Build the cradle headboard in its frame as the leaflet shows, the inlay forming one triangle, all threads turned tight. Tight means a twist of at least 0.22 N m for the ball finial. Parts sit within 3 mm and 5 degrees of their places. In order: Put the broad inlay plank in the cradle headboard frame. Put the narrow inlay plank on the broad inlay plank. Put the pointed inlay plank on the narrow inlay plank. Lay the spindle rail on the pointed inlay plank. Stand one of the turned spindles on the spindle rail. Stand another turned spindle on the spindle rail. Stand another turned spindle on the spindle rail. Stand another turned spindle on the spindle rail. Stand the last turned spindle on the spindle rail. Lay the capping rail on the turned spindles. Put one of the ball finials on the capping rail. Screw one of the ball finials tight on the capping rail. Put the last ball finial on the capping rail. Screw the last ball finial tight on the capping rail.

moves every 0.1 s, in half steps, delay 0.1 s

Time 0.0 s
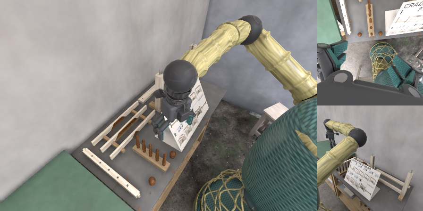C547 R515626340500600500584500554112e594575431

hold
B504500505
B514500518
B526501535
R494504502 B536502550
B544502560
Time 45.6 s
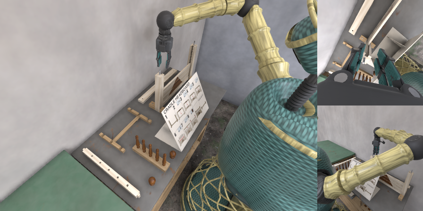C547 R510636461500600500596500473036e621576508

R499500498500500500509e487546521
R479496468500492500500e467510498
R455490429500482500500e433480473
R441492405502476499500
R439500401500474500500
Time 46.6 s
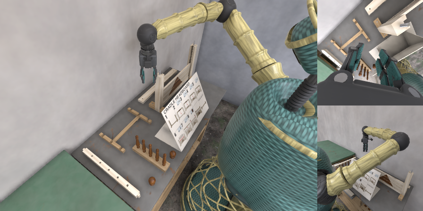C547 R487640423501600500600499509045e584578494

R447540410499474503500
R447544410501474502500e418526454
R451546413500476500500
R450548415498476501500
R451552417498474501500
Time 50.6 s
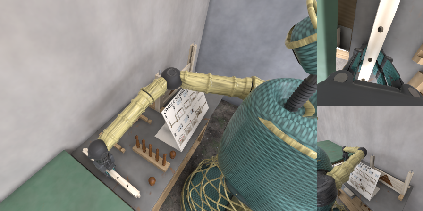C547 R439724339500600500558500582028e519635424

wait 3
R500498500
hold
hold
R500482500
R501466502
R504444509500502500500
R509426520500506500500
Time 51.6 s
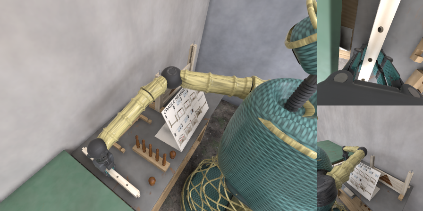C547 R439719340500600500558500582028e520631426

R517414539500510500500
R527414554499514498500
R533416567499518498500
R535424573501520497500
R537428576501522497500
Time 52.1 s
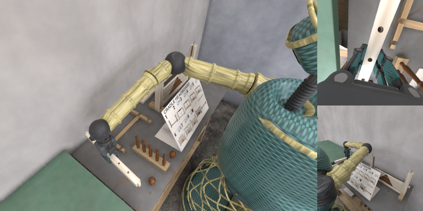C547 R445697353499600500568501574028e527616443

R538430578501522497500
R540430581500522500500
R540434581500522500500
R539434583501522497500
R540436581501522497500
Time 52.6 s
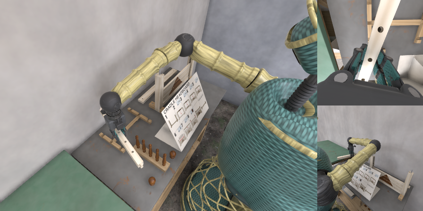C547 R455678375499600500582501558028e540603463

R541436583501524497500
R541436583499524498500
R541438583500522500500
R541440583502522499500
R544440584501524497500
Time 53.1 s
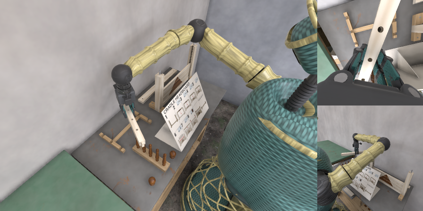C547 R466662397499600500592501539028e557593480

R545440585501524497500
R546444587500524500500
R548446586500524500500
R550448585501524497500
R550450585501524497500
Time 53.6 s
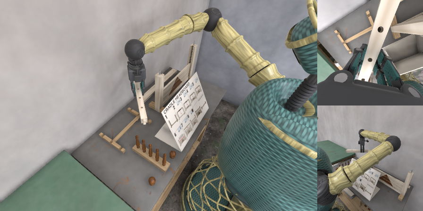C547 R479646420499600500598501518028e578585493

R552454588502526499500
R555458589500526500500
R557462589499524498500
R557466589501524497500
R559470588502526499500
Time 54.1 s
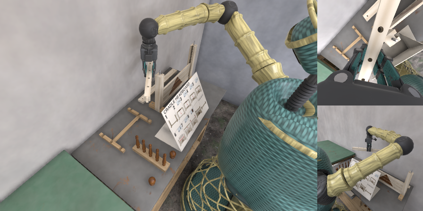C547 R493635444500600500600500494028e601581504

R564472587502526499500
R565478586499526498500
R566484588499526498500
R568490587502524499500e587516526
R569494584502524499500e585518522
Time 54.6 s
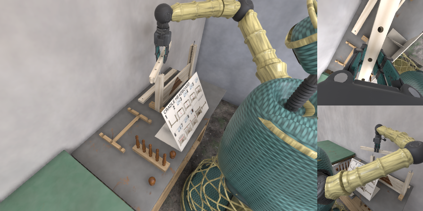C547 R511629468500600499596500470028e626582512

R571500585502526499500e585520520
R571504585502526499500
R571510580500524500500
R565514572499522498500
R551518555501516497500
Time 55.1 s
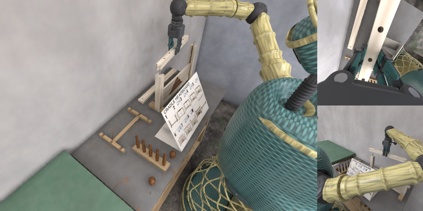C547 R530631491499600500586500449028e649589516

R533518535502510499500
R513512515
R502502503500502500500
hold
hold
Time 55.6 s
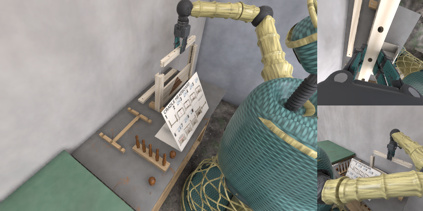C547 R536634498500600500582500443028e654591517

hold
hold
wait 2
R499514498
R499530498
R499538498
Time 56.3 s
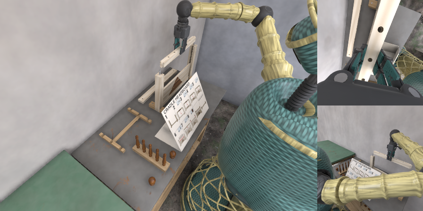C547 R536637498500600500582500443028e654592517

R501538497
R502532499e502518506
R500524500e501516504
R500518500e499510503
R501514497
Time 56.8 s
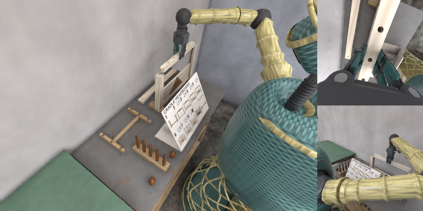C547 R536646498500600500582500443028e654596518

R501506497
hold
hold
hold
R499522498
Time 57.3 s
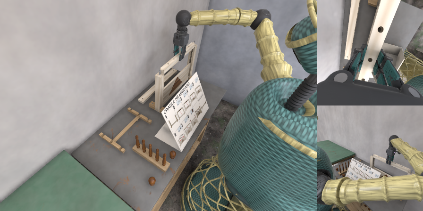C547 R536647498500600500582500443028e655596519

R499550498
R500574500
R499586498
R499594498
R499590498e494536509
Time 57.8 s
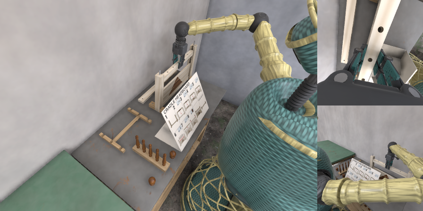C547 R536667498500600500582500443028e654603520

R500578500e496534508
R499562498e494526506
R499538498
R499522498
hold
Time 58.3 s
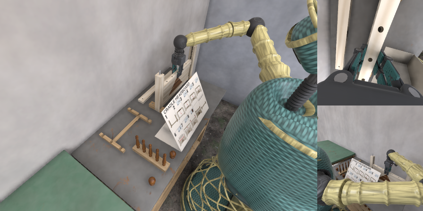C547 R536682498500600500582500443028e653609522

R499502498500500500500
hold
hold
R499500498500500500518
hold
R499498498
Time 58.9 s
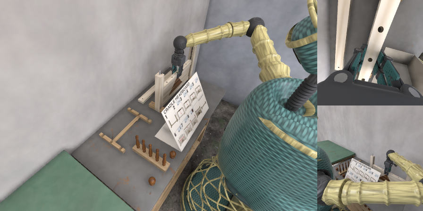C547 R536682498501600500582500443042e653609522

R500492500
R502470499
R500448493500498500500
R499440467500490500500
R496444437500480500500
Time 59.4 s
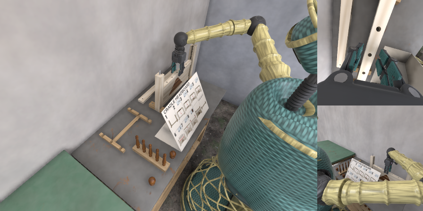C547 R536675497500600500583500444046e653607521

R496452418500474500500
R494458408500472500500e469476494
R489462404500468500500e458480495
R484464400499466498490
R477468402499466498500
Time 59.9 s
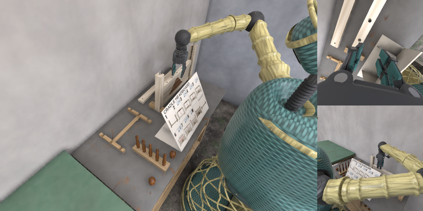C547 R534662471500600501596500471041e644598519

R472472401499466498500
R466478403498466501500
R460484404498466501500e416480482
R454488406497466499500e406486479
R449496409499466498500
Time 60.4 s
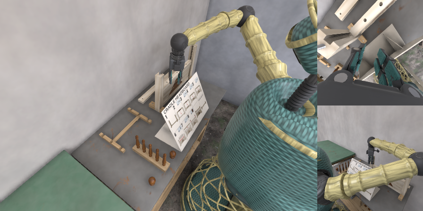C547 R524656444500600501600499503036e622590514

R445502411498466501500
R441506412498466501500
R440512415498466501500
R439518416498468501500e399510462
R437524417500468500500e397516458
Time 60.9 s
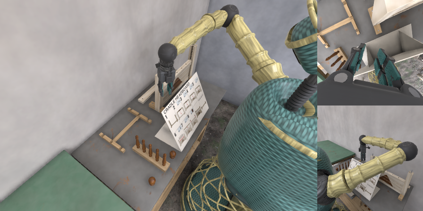C547 R509659421501600500594499534036e594588504

R436526420500468500500
R439528420499470503500
R439530420499470503500
R439534420498470501500
R439536420498470501500
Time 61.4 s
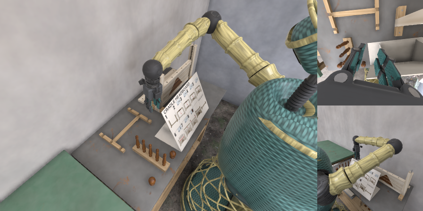C547 R492666398501600500580499560036e568593490

R440536422499472503500
R443536423499472503500
R445540426498472501500e429536441
R449542431500474500500e436540444
R462536451501482502500
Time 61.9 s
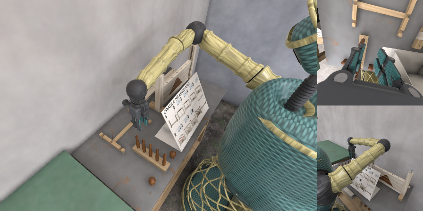C547 R477677378501600500561499579036e548601473

R478530467499488503500
R489516488
hold
hold
R500500500
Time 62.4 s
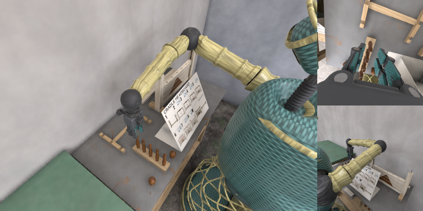C547 R474681373500600500557500582036e544604470

hold
hold
R501502502
hold
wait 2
R502522499
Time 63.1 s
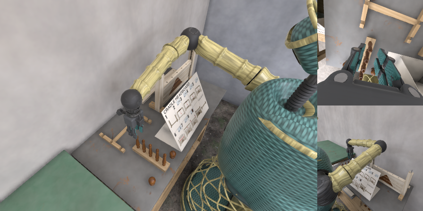C547 R474681374500600500557500582036e545604470

R502548499
R500564500
R498566501
R500558500
R500546500
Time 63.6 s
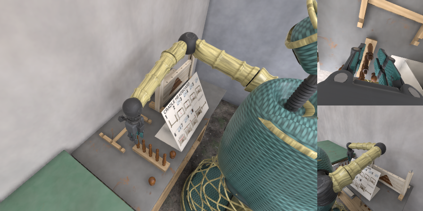C547 R475695373500600500557500582036e543610470

R500526500
hold
hold
R502498499500500500464
hold
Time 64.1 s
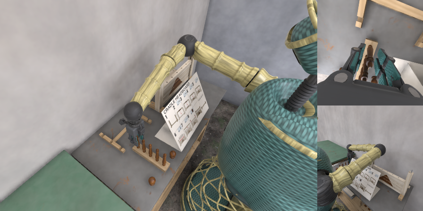C547 R475700374500600500557500582035e542614470

hold
hold
hold
hold
R500470500
R503442505500502500500
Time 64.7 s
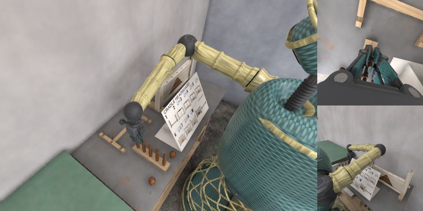C547 R475699374500600500557500582010e542612470

R519436528500508500500
R537448555500516500500
R547456574500524500500
R553458582501526497500
R557460585501526497500e577476568
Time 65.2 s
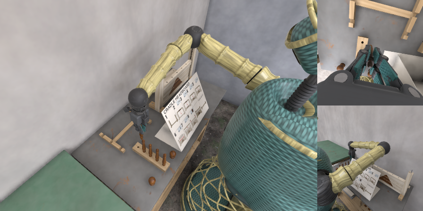C547 R483685386499600500568501574010e556602483

R559464584502528499500
R559466584500528500500
R559464584499528498500
R558464586501528497500
R558466586501526497500
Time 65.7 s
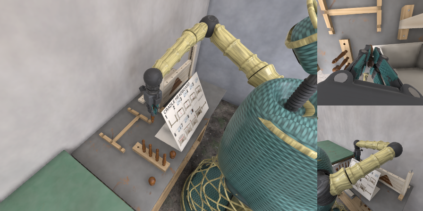C547 R497675407499600500583501556010e575597497

R559464584501526497500e598486550
R559466584502528499500e597492543
R558466586502528499500
R558466586501528497500
R556466587499528498500
